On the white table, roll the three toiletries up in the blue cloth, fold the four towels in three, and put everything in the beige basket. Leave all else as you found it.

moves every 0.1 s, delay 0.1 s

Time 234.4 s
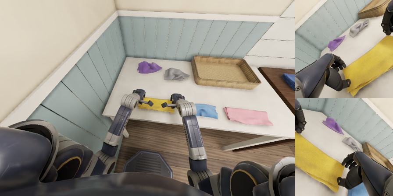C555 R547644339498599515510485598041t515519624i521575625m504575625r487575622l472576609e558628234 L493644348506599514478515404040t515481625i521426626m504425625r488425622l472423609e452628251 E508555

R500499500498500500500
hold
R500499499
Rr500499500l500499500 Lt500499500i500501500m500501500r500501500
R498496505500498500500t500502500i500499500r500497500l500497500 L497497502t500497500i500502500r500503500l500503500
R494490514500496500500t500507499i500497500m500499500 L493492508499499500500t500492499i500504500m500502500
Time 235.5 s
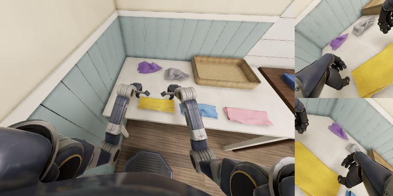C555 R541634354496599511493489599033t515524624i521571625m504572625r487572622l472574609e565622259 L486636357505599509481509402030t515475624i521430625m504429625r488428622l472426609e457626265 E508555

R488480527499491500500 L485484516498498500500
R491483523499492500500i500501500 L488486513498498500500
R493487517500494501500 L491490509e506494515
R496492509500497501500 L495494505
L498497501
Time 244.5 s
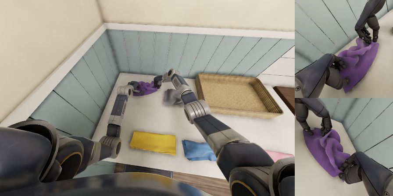C555 R524656389496600500438498578004t515534625i522553626m504553626r487554622l472555609e557593295 L481654378508597523481524405026t515471624i521431625m504430625r488433622l472431609e457625266 E508555

Rm500494500r500494500l500495500 Lr500496500l500496500
Rt501507498i499497499m500500499 Li500497501r500496500
Rt501512497i499495499m500499498 Lt500502501i500497501
Rt501514496i499494498
R501505497
hold
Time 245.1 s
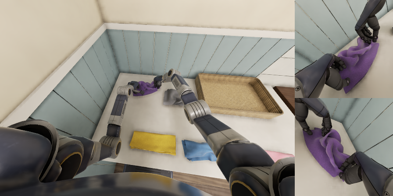C555 R524656389496600500438498578002t515535625i521553625m504550625r487547622l472549609e557594295 L481654378508597523481524405032t515476624i521430625m504430625r488429622l472427609e457625266 E508555

Li501499500
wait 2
R502499496t502514496i500493498m501497499
R502494494500499500500t502516495i500492497m501496498
R502490495t502516495
R502488495
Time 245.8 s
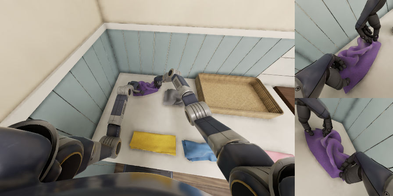C555 R524655388496600500437498578001t515536625i521553625m504551626r487547622l472549609e558595294 L481654378508597523481524405032t515476625i522429625m504430625r488429622l472427609e457625266 E508555

R501491496499500501500
Li499499501
R500499499500500500500
Lm501500499
hold
Li500500499
L500500499
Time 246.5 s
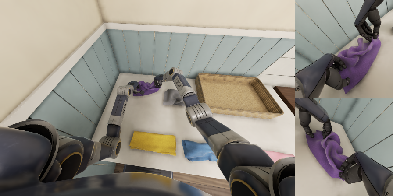C555 R525652387496600499437498578001t515536625i522553625m504551626r487547622l472549609e559596293 L481654378508597523481524405032t515476625i521430626m505430625r488429622l472427609e457625266 E508555

R501497497 L500501499
R502494495 L500503498500499499500m499499501
R502493491500502500500 L499503497
R502492488500506500500 L498502495m499500501
R501492486500508500500 L498501493t500502500
R501492485500508500500 L498501492i501501500
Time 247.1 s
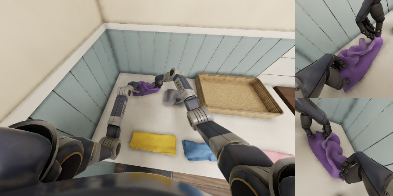C555 R525649384496600499440498580001t515536625i522553625m504552626r487547622l472549609e562601289 L480655377509597523482525405031t515475624i521429625m504429626r488429622l472427609e456626265 E508555

R501493484500508500500 L498501491t500503500
R501494484500508500500 L497501490t500503500
R501495484500508500500 L497501489
R501496484500508500500 L498501490t500504501
R501497484499508499500 L498500490i499500500
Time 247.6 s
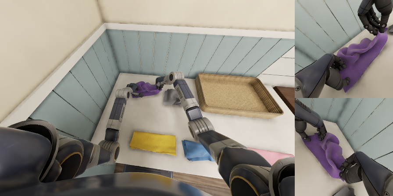C555 R526646376496600501454497589001t515537625i522553625m504552626r487547622l472549609e564610280 L479655372509597523482524405031t515475624i522430625m504429626r488429622l472427609e455627260 E508555

R502497484499509499500 L498500490t500505501
R502498484500510500500 L497501490
R502498484500509500500 L497501490
R501498484500508500500 L497501490t499505501
R501499486500508500500 L498501491
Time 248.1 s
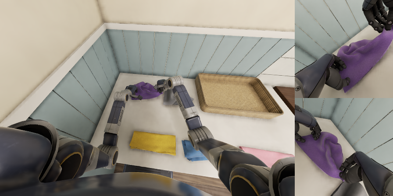C555 R527645367496600501470498595001t514537625i522553625m504552626r487547622l472549609e563616272 L478655368509597523482524405032t515476624i521430625m504429626r488429622l472427609e454627256 E508555

R501500488499507500500 L498501493
R501499491500505500500 L498501494
R500499495
Lt500505500
R500499499
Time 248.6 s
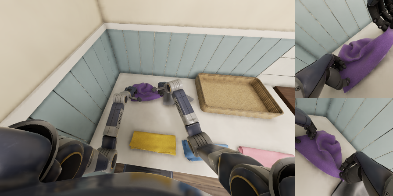C555 R527644362496600502481498598001t514537625i522553625m504552626r487547622l472549609e562619267 L477655365509597523482524405032t515477624i521430625m504429626r488429622l472427609e453628253 E508555

hold
L500501498
hold
L500497498497498501500
L500494497493496502500t500504501
L500495496491495502500
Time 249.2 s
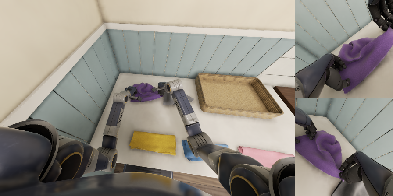C555 R528644362496600501480498598001t514537625i522553625m504552626r487547622l472549609e562619267 L477654364507598518484519403036t515480625i521430625m504429626r488429622l472427609e454627255 E508555

L499498494489494502500t500498500
R500499499500501500500 L499500494489494502500t500496499
L500502496492496501500
R500499499500500500500 L500504498496498500500t500498500
L500505499
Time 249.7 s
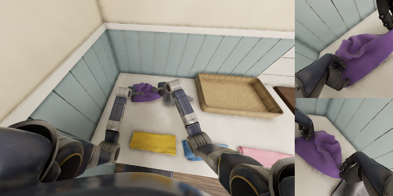C555 R527644362496600501481498598001t514537625i522553625m504552626r487547622l472549609e562619267 L476655361503600503492503400033t515477624i521430625m504429626r488429622l472427609e456627260 E508555

L500504499
hold
R500500499
Lm501500499
Lt500499500
hold
L500501500499500500500
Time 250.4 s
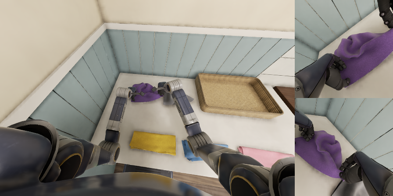C555 R528644362496600501481498598001t514537625i522553625m504552626r487547622l472549609e562619267 L476656361503600502493503400033t515477624i521430625m504429625r488429622l472427609e456627261 E508555

L500502500
L500502500m499500501
L500503499
hold
L500503499
hold
Li501500501
hold
Lt501494500i500504500m500505500r500505500l500505500
L500505499i500507500
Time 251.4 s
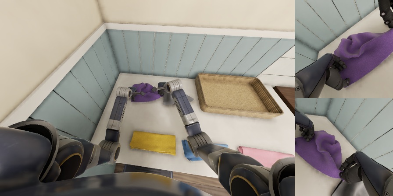C555 R528644362496600501481498598001t514537625i522553625m504552626r487547622l472549609e562619267 L476656362503600502493502400032t515477625i521430626m504430625r488429622l472428609e456627262 E508555

Lm500505500r500505500l500505500
L500505498500500500500t500494500i500506500m500505500r500505500l500506500
Li500507499m500505500r500505500l500506500
L499505498t500494499i500507499m500505500r500505500l500506500
Lt500493500i500506500m500505500r500505500l500506500
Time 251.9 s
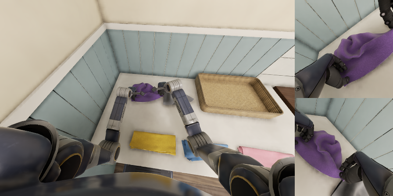C555 R528644362496600501481498598001t514537625i522553625m504552626r487547622l472549609e562619267 L477656362504600502493502400018t515472625i521440625m504438625r488438622l472437609e456627262 E508555

Li500505500m500505500r500505500l500506500
Lt500494500i500505500m500505500r500505500l500506500
Lt500493500i500506500m500506500r500505500l500506500
L499505498t500493499i500506499m500506499r500505500l500506500
Lt500498499i500507498m500506499r500506500l501505500
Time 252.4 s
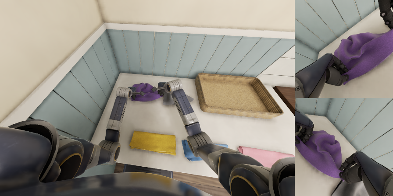C555 R528644362496600501481498598001t514537625i522553625m504552626r487547622l472549609e562619267 L477656362504600502493503400006t515466625i521447626m504444626r488445622l472446610e456627261 E508555

L499505498m500507499r500506500
Lt500494498i499502499m501502499
Lt501489498i499504499m501501499
Lt501484496i499506498m501502498
hold
